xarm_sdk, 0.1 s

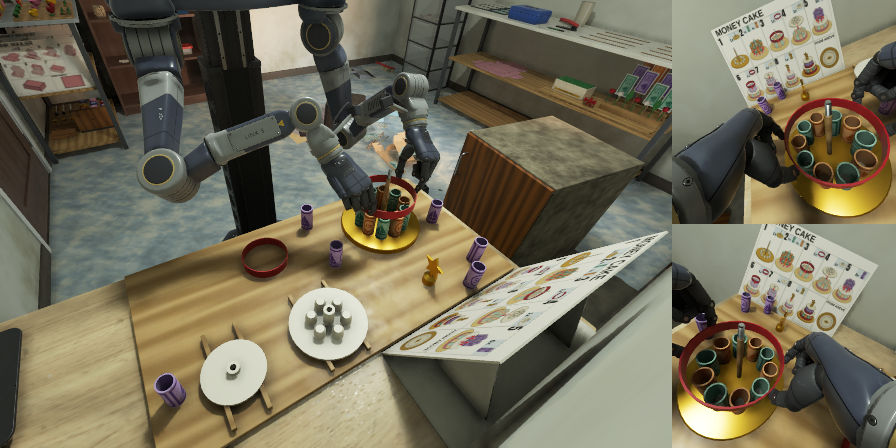R 487 96 119, 1 31 -95, 100 8 4, 29, tips 15 16 125, 15 77 125, 6 43 74, -10 41 66, -22 39 60. L 475 247 120, 7 -30 -95, -100 -9 -4, 29, tips 15 -16 125, 15 -77 125, 6 -44 74, -9 -40 66, -21 -39 59. Base. Camera 946 -282 607, -60 40 -69, 52 85 5
right.set_servo_cartesian([486.8, 96.0, 118.8, 177.5, -17.7, 95.6])
right.set_gripper_position(256)
right.move_thumb(15.1, 16.4, 124.5)
right.move_index(14.7, 77.4, 125.4)
right.move_middle(5.7, 43.3, 74.3)
right.move_ring(-10.1, 40.6, 66.3)
right.move_little(-21.6, 38.7, 59.8)
left.set_servo_cartesian([475.1, 247.1, 119.9, -177.4, -18.0, -85.8])
left.set_gripper_position(258)
left.move_thumb(15.1, -16.2, 124.6)
left.move_index(14.8, -77.0, 125.4)
left.move_middle(6.2, -43.6, 74.3)
left.move_ring(-9.5, -40.2, 66.0)
left.move_little(-21.2, -38.9, 59.4)
base.move(0.0, 0.0, 0.0)

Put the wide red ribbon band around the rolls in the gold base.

right.set_servo_cartesian([485.7, 96.7, 111.2, 177.5, -18.0, 95.7])
right.set_gripper_position(232)
right.move_thumb(18.1, 18.1, 124.5)
right.move_index(15.9, 75.5, 125.3)
right.move_middle(5.7, 43.3, 74.4)
right.move_ring(-10.2, 40.7, 66.4)
right.move_little(-21.4, 38.6, 59.9)
left.set_servo_cartesian([474.1, 244.6, 112.2, -177.4, -18.0, -85.7])
left.set_gripper_position(239)
left.move_thumb(19.8, -18.1, 124.7)
left.move_index(15.8, -77.0, 125.4)
left.move_middle(6.0, -43.6, 73.9)
left.move_ring(-9.5, -40.3, 65.4)
left.move_little(-21.0, -38.9, 59.5)
base.move(-0.2, 0.2, 0.0)
